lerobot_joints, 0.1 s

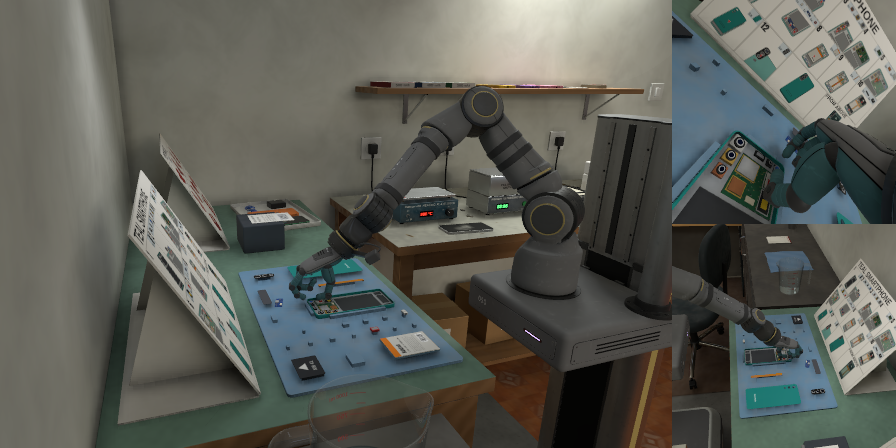R joints 55 36 48 113 -106 16 85, 551 -100 15, 11 -2 -99, 98 -16 12, 10, tips 15 23 90, 15 55 91, 5 37 61. Torso joints 522. Base. Camera 804 749 452, -32 -90 -30, -94 33 1
{"j1.pos": 55.4, "j2.pos": 36.4, "j3.pos": 47.8, "j4.pos": 112.7, "j5.pos": -106.1, "j6.pos": 16.4, "j7.pos": 85.0, "grip.pos": 12, "thumb_x.pos": 14.7, "thumb_y.pos": 23.4, "thumb_z.pos": 90.4, "index_x.pos": 14.8, "index_y.pos": 55.2, "index_z.pos": 91.5, "middle_x.pos": 5.5, "middle_y.pos": 36.9, "middle_z.pos": 61.3, "t1.pos": 521.9, "forward.pos": 0.0, "left.pos": 0.0, "turn_left.pos": 0.0}

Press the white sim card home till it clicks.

{"j1.pos": 55.5, "j2.pos": 37.3, "j3.pos": 47.9, "j4.pos": 112.6, "j5.pos": -108.0, "j6.pos": 16.8, "j7.pos": 86.2, "grip.pos": 14, "thumb_x.pos": 14.8, "thumb_y.pos": 22.8, "thumb_z.pos": 90.2, "index_x.pos": 15.0, "index_y.pos": 55.6, "index_z.pos": 91.5, "middle_x.pos": 5.5, "middle_y.pos": 37.1, "middle_z.pos": 62.4, "t1.pos": 521.8, "forward.pos": 0.0, "left.pos": -0.1, "turn_left.pos": 0.0}
